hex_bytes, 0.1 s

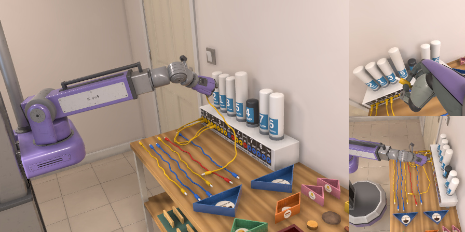R 89 465 1397, 2 64 77, 99 11 -11, 0, tips 18 36 106, 19 56 103, 7 32 70, -8 29 65, -17 31 57. Base. Camera 767, -4 38 92, 99 11 0

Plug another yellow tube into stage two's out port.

7BA7A694D7517728CCFFF800800800800800800800800800800800800800800800800800800
